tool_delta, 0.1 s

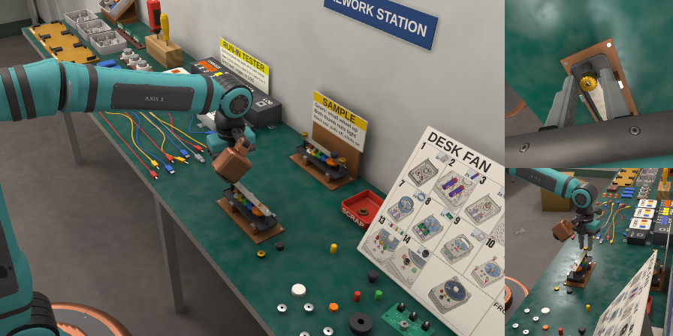R -53 755 985, -1 100 0, 92 1 40, 27. Camera 1639, 0 60 80, 100 0 0

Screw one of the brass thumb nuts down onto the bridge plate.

R500500500499499428500
